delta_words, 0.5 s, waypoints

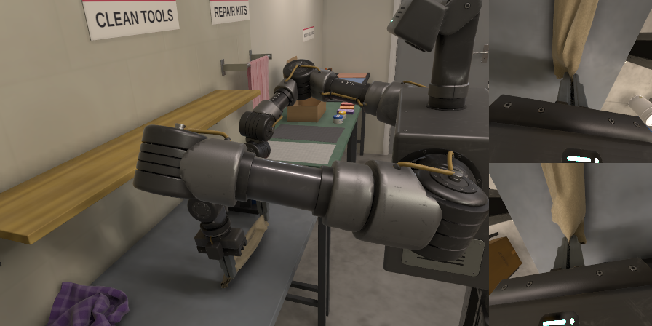R 18 585 971, 8 99 -14, -92 12 37, 3. L -79 585 722, 15 99 5, 92 -12 -37, 3. Base. Camera 637, -3 38 92, 100 8 0

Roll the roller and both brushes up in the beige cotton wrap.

R left 2 up 9 away 1 tipnear 1 tipright 3 close 2 L left 5 up 9 away 2 tipnear 1 tipright 3 close 3 B500500500
